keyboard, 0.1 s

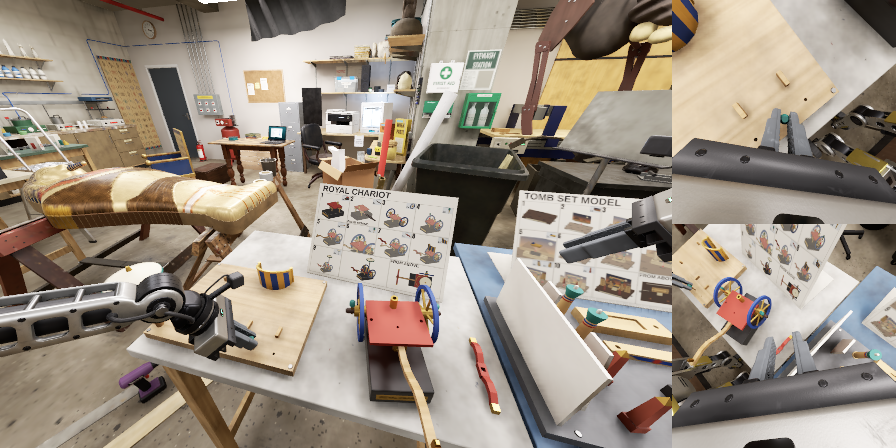R 369 203 283, -40 79 47, 76 0 66, 24. L -187 456 302, 45 87 22, 45 0 -89, 11. Base. Camera 489, 0 49 87, 100 0 0

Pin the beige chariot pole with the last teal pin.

L> d7 r11 s1 x11
